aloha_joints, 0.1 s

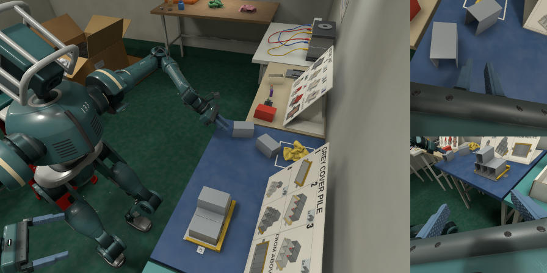R joints -32 51 47 137 -64 63 -41, 328 -252 200, 49 80 -35, 86 -52 1, 110. L joints 78 94 -90 124 -139 51 64, 463 441 103, 73 18 -66, 23 -97 -1, 22. Torso joints 301. Base. Camera 824 -278 826, -39 60 -70, 86 52 -4
[1.356, 1.635, -1.563, 2.172, -2.434, 0.882, 1.118, 0.20, -0.551, 0.898, 0.821, 2.395, -1.111, 1.099, -0.719, 1.00, 0.301, 0.000, 0.000, 0.000]

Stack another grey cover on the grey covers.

[1.351, 1.663, -1.574, 2.174, -2.497, 0.976, 1.262, 0.20, -0.549, 0.901, 0.825, 2.395, -1.108, 1.099, -0.714, 1.00, 0.300, 0.000, 0.000, 0.000]
